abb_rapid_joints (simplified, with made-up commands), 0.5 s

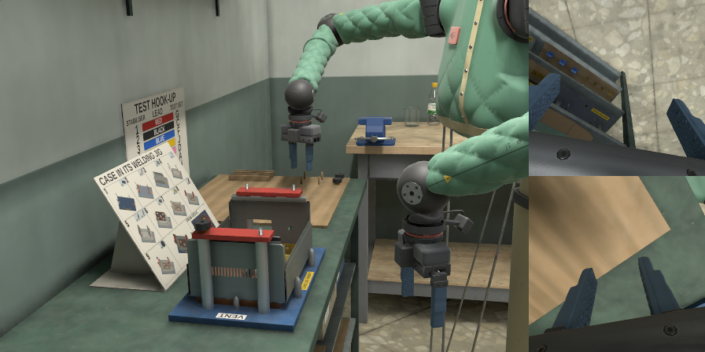R joints 78 75 -108 136 65 -72 25, 473 -341 174, 0 -1 -100, -66 75 0, 44. L joints 84 83 -123 129 62 -61 53, 453 455 103, 0 0 -100, 0 100 0, 110. Torso joints 909. Base. Camera 872 1358 583, -16 -96 -24, -98 18 -4
T_ROB_R: MoveAbsJ [78.3,74.7,-108.3,136.0,65.2,-72.4,24.5], v10, fine, tool0;
T_ROB_R: g_MoveTo 43.6;
T_ROB_L: MoveAbsJ [83.9,83.4,-122.8,128.7,62.5,-61.1,52.8], v10, fine, tool0;
T_ROB_L: g_MoveTo 110.0;
Set_torso [909.3];
Set_base [0.0,0.0,0.0];

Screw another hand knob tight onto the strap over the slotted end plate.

T_ROB_R: MoveAbsJ [73.6,92.1,-110.3,135.6,62.1,-64.8,-8.3], v300, fine, tool0;
T_ROB_L: MoveAbsJ [83.9,83.3,-122.7,128.6,62.6,-61.1,52.8], v10, fine, tool0;
